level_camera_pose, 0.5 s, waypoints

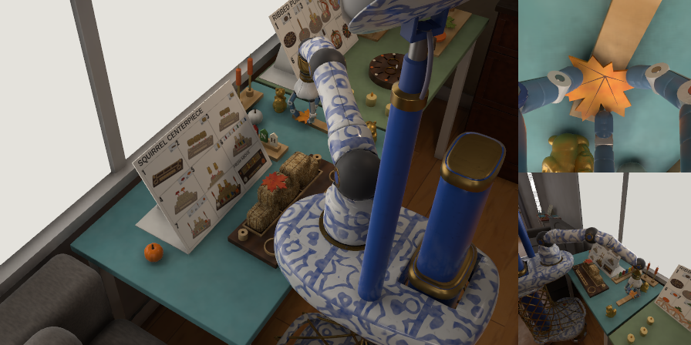R 150 1287 1602, 0 100 0, -71 0 -70, 44, tips 0 -29 146, 26 14 146, -27 15 147. Base. Camera 1320, 0 70 72, 100 1 0
R537822650500600500429500430044t500500500i500500500m500500500 B500500500

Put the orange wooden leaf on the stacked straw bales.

R538818650500600500429500430027t500503501i496498500m505497500
